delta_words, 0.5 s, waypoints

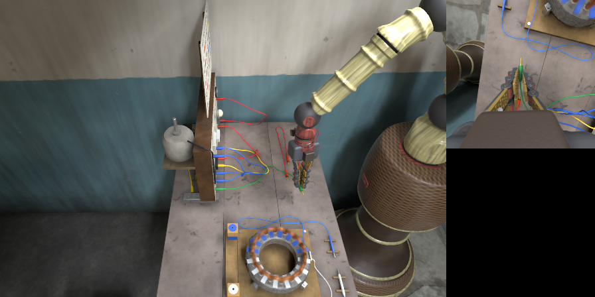R 248 880 654, 3 98 -18, -97 -2 -26, 8. Base. Camera 984, -2 73 69, 100 3 0

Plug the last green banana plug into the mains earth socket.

R left 63 up 111 near 15 cw 45 close 8 B500500500
